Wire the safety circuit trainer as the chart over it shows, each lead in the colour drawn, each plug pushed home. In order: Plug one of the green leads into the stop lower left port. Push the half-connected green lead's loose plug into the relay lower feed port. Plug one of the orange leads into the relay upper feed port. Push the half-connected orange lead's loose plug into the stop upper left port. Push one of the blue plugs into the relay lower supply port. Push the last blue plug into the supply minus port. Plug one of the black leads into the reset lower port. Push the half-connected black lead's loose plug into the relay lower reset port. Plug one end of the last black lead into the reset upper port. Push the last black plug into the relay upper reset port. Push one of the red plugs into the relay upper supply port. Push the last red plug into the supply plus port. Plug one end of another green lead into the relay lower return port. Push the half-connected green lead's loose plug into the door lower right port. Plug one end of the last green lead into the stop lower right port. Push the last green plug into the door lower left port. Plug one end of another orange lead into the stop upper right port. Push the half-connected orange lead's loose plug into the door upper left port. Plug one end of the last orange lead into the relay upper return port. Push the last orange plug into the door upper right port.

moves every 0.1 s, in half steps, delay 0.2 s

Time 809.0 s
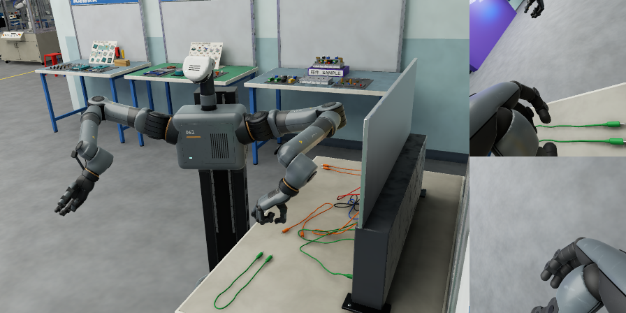C523 R334678582462525411459582540036t517520624i526573624m506573625r487540567e344619691 L518680543500600500600500500014t518475607i526432609m506456575r487460566e580619619

B500500583
R501500502 B500500584
L498498501 B500500583
B500500581
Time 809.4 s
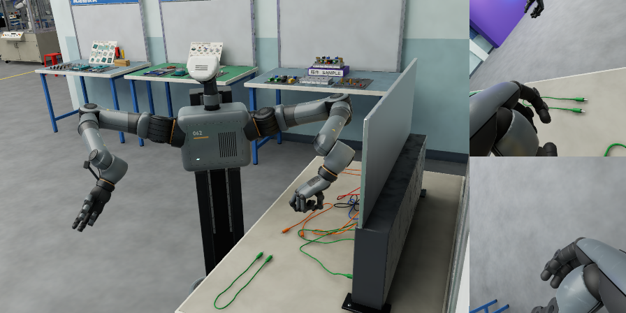C523 R362678553484525404451582529036t517520624i526573624m506573625r487540567e345619662 L550680560500600500597500524014t518475607i526432609m506456575r487460566e592619648

B500500577
B500500574
B500500568
B500500562
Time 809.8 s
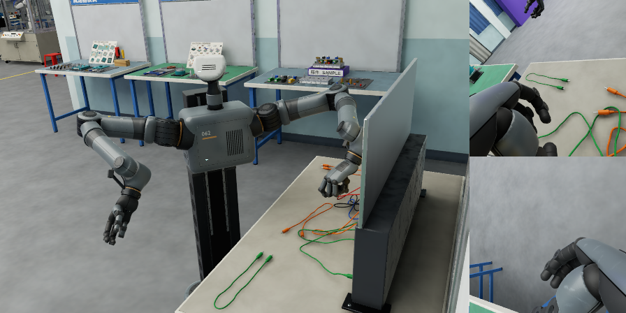C523 R396678532508525403445582517036t517520624i526573624m506573625r487540567e353619633 L577680583500600500589500546014t518475607i526432609m506456575r487460566e596619678

B500500555
R497500500 L499500498 B500500547
B500500539
R497500500 B500500530
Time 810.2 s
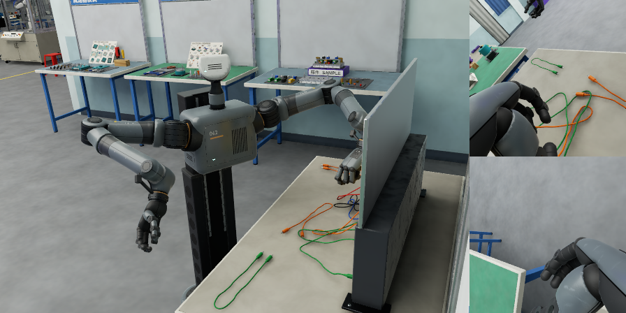C523 R425678521526525407443582506036t517520624i526573624m506573625r487540567e365619613 L593680606500600500578500562014t518475607i526432609m506456575r487460566e594619703

B500500521
R497500500 L499500498 B500500511
R496500501 L498500497
hold
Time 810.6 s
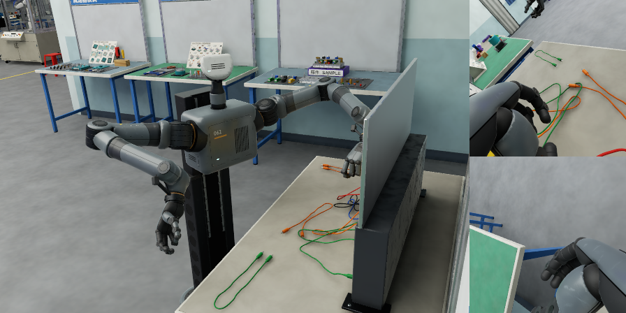C523 R441678518535525409443582500036t517520624i526573624m506573625r487540567e372619603 L600680618500600500572500570014t518475607i526432609m506456575r487460566e592619715

hold
hold
hold
R500500500 L481504489500486500500
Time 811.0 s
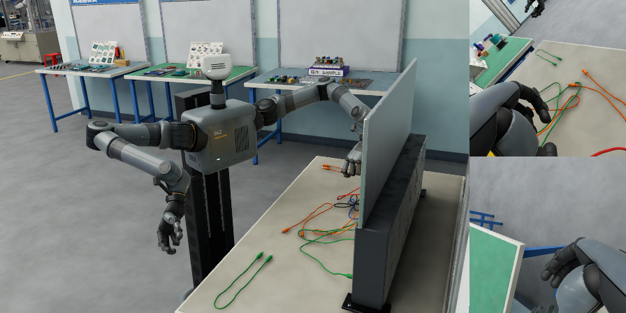C523 R441678518535525410443582500036t517520624i526573624m506573625r487540567e372619603 L600680618500600500571500570014t518475607i526432609m506456575r487460566e592619715

R499500498 L459506477500470500500
R498500497498500501500 L430510464502454499500
L413514454500442497500
L411518453499440498500
